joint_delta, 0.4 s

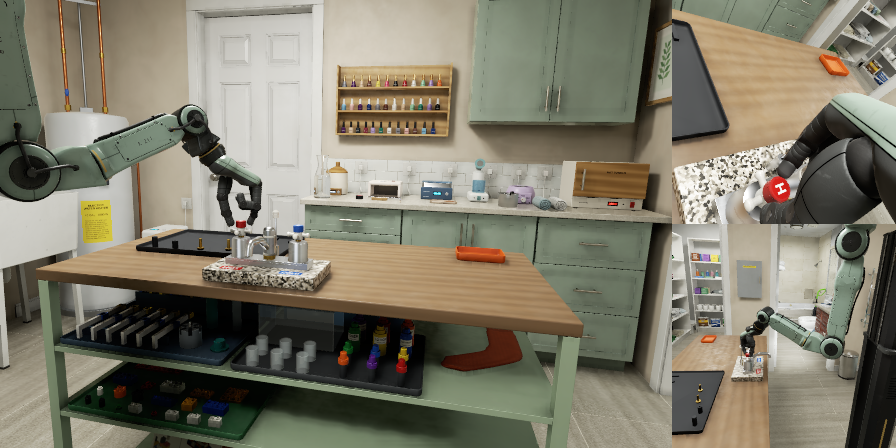R joints 18 -2 115 -14 -79 22, 520 -175 965, 0 1 -100, 74 -67 0, 16, tips 19 31 149, 20 81 150, 8 51 88, -13 49 79. Torso joints 786. Base. Camera -400 -786 1143, 92 35 -17, 36 -93 2

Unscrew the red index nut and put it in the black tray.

R409558433304346852501t500500500i500500500m500501501r500500501
